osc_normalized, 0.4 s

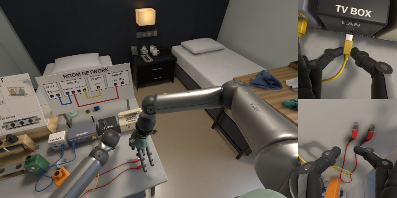R 479 -77 868, 4 24 -97, -94 -33 -12, 22, tips 0 -21 145, 23 102 130, 0 19 147, -23 103 129. L 618 36 831, 57 6 -82, 9 -100 -1, 8, tips 0 13 144, 23 -88 141, 0 -12 146, -23 -84 143. Base. Camera 134 -28 1541, 70 -24 -68, -33 -95 0

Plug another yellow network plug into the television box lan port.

[-0.050, -0.033, -0.205, -0.135, 0.137, -0.183, 0.64, 0.000, 0.000, 0.000, 0.000, 0.000, 0.000, 0.000, 0.000, 0.000, 0.000, 0.000, 0.000, 0.000, 0.002, 0.000, 0.000, 0.000, 0.000, 1.00, 0.000, 0.000, 0.000, 0.000, 0.000, 0.000, 0.000, 0.000, 0.000, 0.000, 0.000, 0.000, 0.000, 0.000, 0.000]
